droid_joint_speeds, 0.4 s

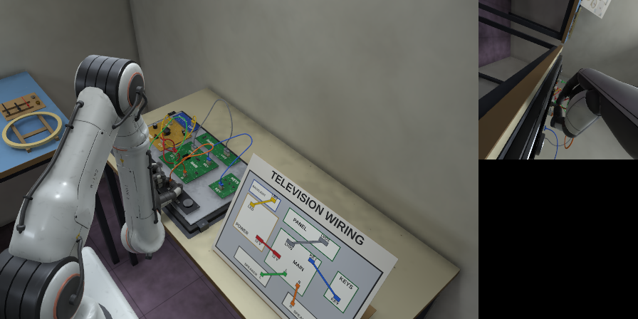R joints -37 56 131 16 -104 -46, 502 380 58, 92 26 -29, -25 97 7, 0, tips 24 53 154, 26 79 156, 9 64 89, -15 61 79, -31 59 72. Torso joints 585. Base. Camera 87 -459 967, 46 58 -67, 78 -62 0

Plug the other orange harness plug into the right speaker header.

[0.01, 0.07, -0.03, 0.07, -0.14, 0.11, 1.00, 0.001, 0.008, -0.005, 0.001, -0.005, -0.002, 0.000, 0.000, 0.000, 0.000, 0.000, 0.000, 0.000, 0.000, 0.000, 0.000, 0.000, 0.000, 0.000]
